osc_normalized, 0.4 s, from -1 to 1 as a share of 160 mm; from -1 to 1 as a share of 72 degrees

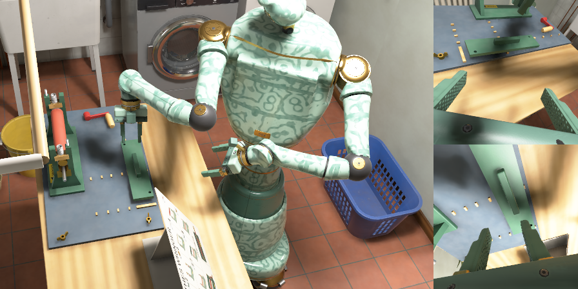R 325 -430 165, 33 14 -93, -41 91 -1, 44. L 330 -136 173, 0 -85 -53, -100 -1 1, 110. Base. Camera 1549 125 1532, -69 -14 -71, -29 95 9

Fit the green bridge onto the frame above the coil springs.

[0.013, 0.069, -0.087, 0.003, -0.014, 0.082, 0.20, 0.000, 0.000, 0.000, 0.000, 0.000, 0.000, -1.00, 0.000, 0.000, 0.000]
